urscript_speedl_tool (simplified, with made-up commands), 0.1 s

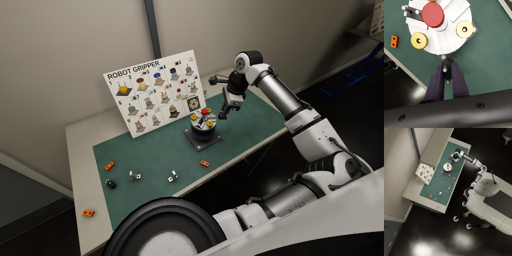R 129 466 455, -19 98 -1, -2 0 100, 13. Base. Head -21 51. Camera 1468, 0 78 63, 100 0 0

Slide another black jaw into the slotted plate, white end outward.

speedl(in_tool([0.000, 0.000, 0.000, 0.00, 0.00, 0.00]), a=5)
rq_move(254)
set_base([0.000, 0.000, 0.00])
set_head([0.00, 0.00])
